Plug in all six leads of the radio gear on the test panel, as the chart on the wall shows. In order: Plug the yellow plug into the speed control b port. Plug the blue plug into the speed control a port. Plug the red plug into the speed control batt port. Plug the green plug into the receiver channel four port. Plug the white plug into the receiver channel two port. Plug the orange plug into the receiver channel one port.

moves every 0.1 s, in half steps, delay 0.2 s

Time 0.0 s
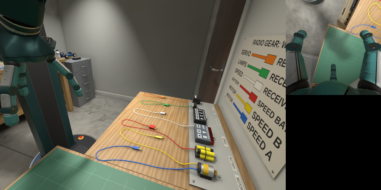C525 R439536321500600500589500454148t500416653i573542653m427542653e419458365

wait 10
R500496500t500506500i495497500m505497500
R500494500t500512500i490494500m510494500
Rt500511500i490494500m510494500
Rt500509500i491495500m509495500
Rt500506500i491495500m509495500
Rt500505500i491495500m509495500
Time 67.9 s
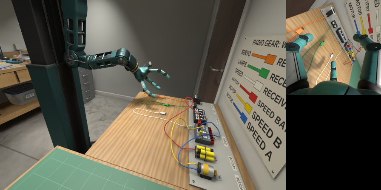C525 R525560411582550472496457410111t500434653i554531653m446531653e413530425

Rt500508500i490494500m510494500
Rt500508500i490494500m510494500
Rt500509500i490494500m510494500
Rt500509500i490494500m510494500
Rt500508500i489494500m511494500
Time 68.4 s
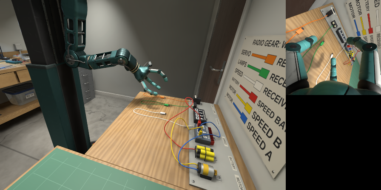C525 R525560411582550472496457410081t500445653i539523653m460523653e413530425

Rt500511500i489494500m511494500
Rt500512500i489494500m511494500
Rt500512500i489494500m511494500
Rt500512500i489494500m511494500
Rt500512500i495497500m505497500
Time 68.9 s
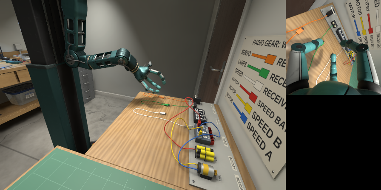C525 R525560411582550472496457410049t500461653i525515653m475515653e413530425

Rt500512500i495497500m505497500
Rt500510500i498499499m502499499
Rt500503498i492496497m508495497
Rt500502500i499500500m501499500
Rt500502499i498499499m502499499
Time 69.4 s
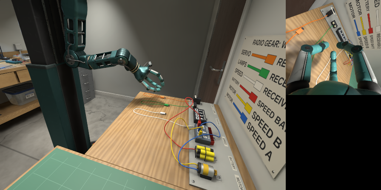C525 R525560411582550472496457410023t500478653i516509652m484509653e413530425

R500502500t500509498i492496496m507496496
R502506500t500501501i502501501m498501501
R502510500t500500501i500500501m500500501
R504512499i506503502m495503502
R504516499i503502501m497502501
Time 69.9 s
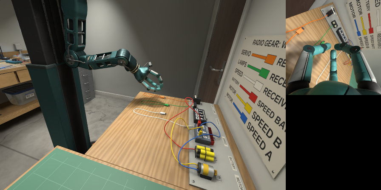C525 R525561411582550472496457410015t500482652i513507652m487507652e413530425

R504520499
R502520498
R502520498
R505520497
R506522499
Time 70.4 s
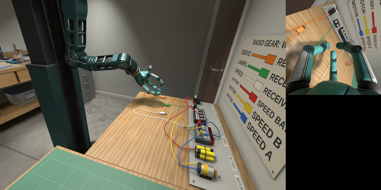C525 R526566410582550472496456410020t500482652i515509652m485509652e414530425

R506520499
R504518499
R505520497
R505518497
R504518499
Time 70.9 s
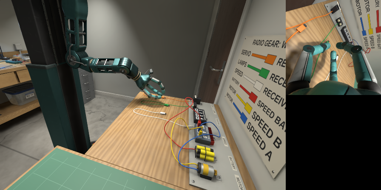C525 R528571410582550472496456410020t500482652i515509652m484509652e415530425

R504518499
R504516499
R504514499
R504512499
R502510498
